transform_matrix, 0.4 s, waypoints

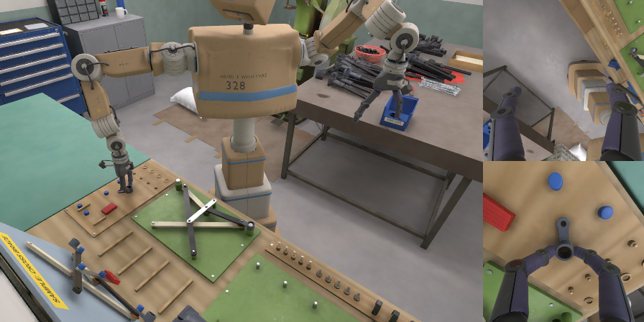R 137 -527 24, 0 0 -100, -98 21 0, 23, tips 0 -18 145, 0 21 146. L 446 308 445, 0 0 -100, 0 -100 0, 126, tips 0 75 146, 0 -74 147. Base. Camera 1147 -311 900, -76 20 -61, 24 97 3
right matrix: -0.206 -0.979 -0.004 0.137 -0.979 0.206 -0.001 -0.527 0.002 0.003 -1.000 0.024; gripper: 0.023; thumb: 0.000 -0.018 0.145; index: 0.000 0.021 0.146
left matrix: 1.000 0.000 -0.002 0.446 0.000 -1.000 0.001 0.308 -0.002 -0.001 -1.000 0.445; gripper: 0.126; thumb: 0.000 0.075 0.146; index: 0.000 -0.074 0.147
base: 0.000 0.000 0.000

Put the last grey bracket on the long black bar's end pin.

right matrix: 0.086 -0.996 -0.005 0.140 -0.996 -0.086 0.000 -0.502 0.000 0.005 -1.000 0.053; gripper: 0.008; thumb: 0.000 -0.002 0.140; index: 0.000 -0.002 0.137
left matrix: 1.000 0.000 -0.002 0.446 0.000 -1.000 -0.001 0.308 -0.002 0.001 -1.000 0.445
